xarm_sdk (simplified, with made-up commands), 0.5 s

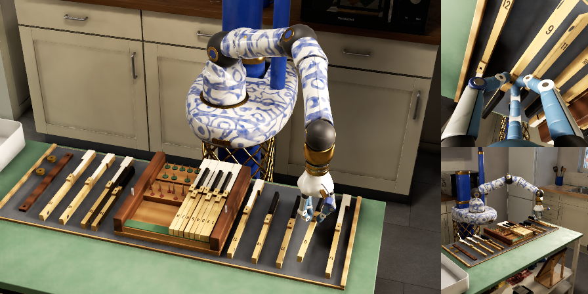R 522 370 77, 0 1 -100, -1 -100 -1, 6, tips 0 -16 147, 5 7 143, -7 6 144. Base. Camera 1909 507 1197, -80 -23 -55, -27 96 1
arm.set_servo_cartesian([522.2, 370.4, 76.5, -179.5, -0.1, -0.8])
arm.set_gripper_position(37)
arm.move_thumb(0.0, -16.0, 146.6)
arm.move_index(4.5, 6.9, 143.1)
arm.move_middle(-6.6, 6.2, 143.9)
base.move(0.0, 0.0, 0.0)

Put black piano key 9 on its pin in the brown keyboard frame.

arm.set_servo_cartesian([521.6, 335.6, 120.8, -178.9, -0.4, -0.3])
arm.set_gripper_position(44)
arm.move_thumb(1.0, 7.8, 132.7)
arm.move_index(-10.7, -10.3, 127.9)
arm.move_middle(3.1, -12.2, 133.9)
